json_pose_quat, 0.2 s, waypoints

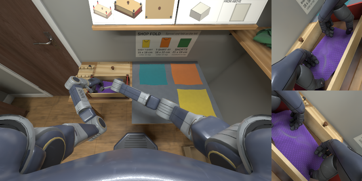R 515 149 33, 0 0 -100, 97 25 0, 45, tips 15 16 124, 21 76 125, 4 77 125, -13 77 121, -27 79 109. L 515 302 33, 0 0 -100, -86 52 0, 45, tips 15 -17 124, 21 -77 125, 4 -77 125, -12 -78 122, -27 -79 109. Base. Head 0 60. Camera 100 2 725, 50 0 -87, 0 -100 0
{"right": {"position": [0.515, 0.149, 0.033], "rotation": [0.000, 0.614, 0.790, 0.000], "gripper": 0.045, "thumb": [0.015, 0.016, 0.124], "index": [0.021, 0.076, 0.125], "middle": [0.004, 0.077, 0.125], "ring": [-0.013, 0.077, 0.121], "little": [-0.027, 0.079, 0.109]}, "left": {"position": [0.515, 0.302, 0.033], "rotation": [0.002, 0.492, -0.870, 0.002], "gripper": 0.045, "thumb": [0.015, -0.017, 0.124], "index": [0.021, -0.077, 0.125], "middle": [0.004, -0.077, 0.125], "ring": [-0.012, -0.078, 0.122], "little": [-0.027, -0.079, 0.109]}, "base": [0.000, 0.000, 0.000], "head": [0.001, 1.048]}

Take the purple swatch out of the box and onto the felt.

{"right": {"position": [0.515, 0.149, 0.030], "rotation": [0.000, 0.613, 0.790, 0.000], "index": [0.021, 0.077, 0.126]}, "left": {"position": [0.515, 0.301, 0.030], "ring": [-0.013, -0.078, 0.122]}}
